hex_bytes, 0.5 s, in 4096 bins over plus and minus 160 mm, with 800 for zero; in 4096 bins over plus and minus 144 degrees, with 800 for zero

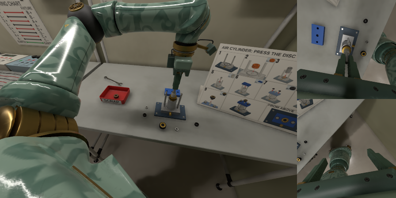R 398 132 23, 0 100 0, 75 0 -67, 110. L 108 233 322, 0 100 0, -17 0 -98, 9. Base. Head 42 44. Camera 395, 0 69 72, 100 0 0

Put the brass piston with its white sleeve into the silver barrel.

8008008008008008000008007FA89A800800800FFF800800800800800
